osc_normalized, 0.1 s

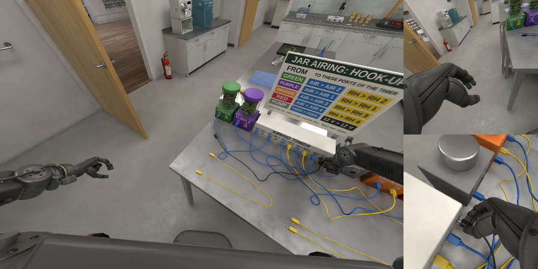R 494 -577 45, 53 25 -81, -40 -77 -50, 9, tips 13 30 105, 20 51 105, 6 51 105, -9 36 47, -18 35 43. L 335 400 140, 3 -37 -93, -100 -8 0, 21, tips 12 -22 105, 20 -56 106, 5 -56 105, -8 -34 56, -18 -33 50. Base. Head 4 50. Camera 129 5 654, 64 4 -77, 7 -100 0

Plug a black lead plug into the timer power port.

[0.000, 0.000, 0.000, 0.000, 0.000, 0.000, 1.00, -0.001, 0.013, -0.009, 0.000, 0.000, 0.000, -0.003, -0.004, -0.006, 0.000, 0.000, 0.000, 0.000, 0.000, 0.000, -0.002, 0.003, -0.001, 0.000, 0.000, 0.000, 0.48, 0.000, 0.000, 0.000, 0.000, 0.000, 0.000, 0.000, 0.000, 0.000, 0.000, 0.000, 0.000, 0.000, 0.000, 0.000, 0.000, 0.000, 0.000, 0.000, 0.000]
